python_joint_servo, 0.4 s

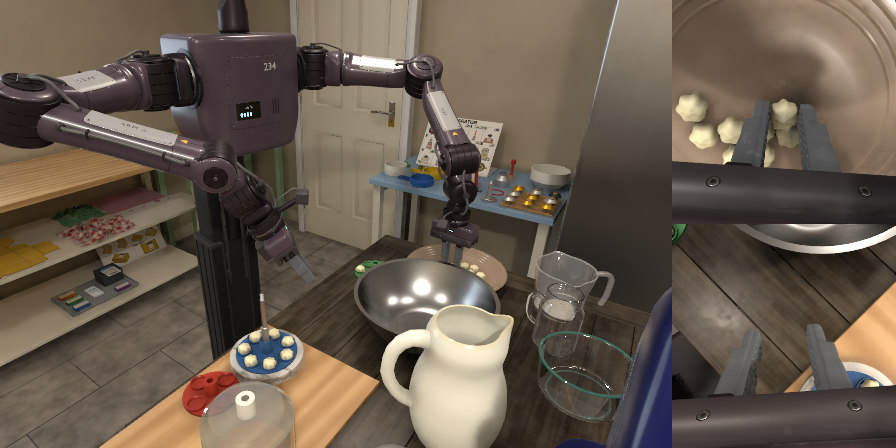R joints 92 63 -115 123 -37 -9 -98, 439 -122 155, 27 46 -85, 87 -50 0, 35. L joints 89 40 -125 77 -55 6 -136, 527 297 37, 0 0 -100, -100 -9 0, 22. Torso joints 910. Base. Camera 1023 -602 618, -65 63 -43, 70 72 0
right.servo_j([1.607, 1.094, -2.010, 2.141, -0.647, -0.157, -1.718])
right.gripper.move(0.035)
left.servo_j([1.546, 0.703, -2.173, 1.339, -0.960, 0.108, -2.376])
left.gripper.move(0.022)
torso.move(0.910)
base.move(0.000, 0.000, 0.000)

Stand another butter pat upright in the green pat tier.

right.servo_j([1.604, 1.092, -2.012, 2.139, -0.643, -0.158, -1.720])
left.servo_j([1.600, 0.795, -2.149, 1.611, -1.011, -0.010, -2.109])
left.gripper.move(0.021)
torso.move(0.911)
